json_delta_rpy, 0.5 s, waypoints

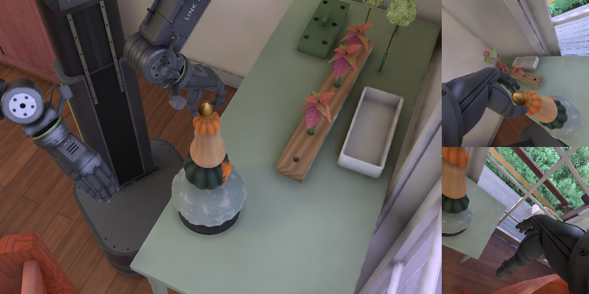R 414 -201 374, 0 1 -100, 92 39 0, 81, tips 13 -10 103, 18 89 104, 3 89 105, -11 91 102, -24 88 86. L 419 54 419, 1 -1 -100, -4 -100 1, 35, tips 13 -16 105, 20 -63 105, 6 -63 105, -8 -34 55, -18 -33 50. Base. Camera 961 -279 1179, -48 33 -82, 56 83 0

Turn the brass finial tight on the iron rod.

{"right": {"position": {"x": 0.3, "y": -0.2, "z": -0.1}, "thumb": {"thumb_x": 0.0, "thumb_y": -0.2, "thumb_z": 0.2}, "index": {"index_x": -0.1, "index_y": 0.2, "index_z": 0.3}, "middle": {"middle_x": 0.0, "middle_y": 0.2, "middle_z": 0.0}, "ring": {"ring_x": 0.1, "ring_y": 0.0, "ring_z": 0.0}, "little": {"little_x": 0.8, "little_y": -0.1, "little_z": -0.4}}, "left": {"position": {"x": 0.7, "y": 0.1, "z": -0.1}, "rotation": {"roll": 0.1, "pitch": 0.1, "yaw": -1.0}, "grip": 0.32, "thumb": {"thumb_x": 0.0, "thumb_y": -5.0, "thumb_z": 0.0}, "index": {"index_x": 0.0, "index_y": 5.0, "index_z": 0.0}, "middle": {"middle_x": 0.0, "middle_y": 5.0, "middle_z": 0.0}, "ring": {"ring_x": 0.0, "ring_y": -0.2, "ring_z": 0.1}, "little": {"little_x": 0.2, "little_y": -0.1, "little_z": 0.0}}, "base": {"forward": -0.1, "left": 0.1, "turn_left": 0.0}}
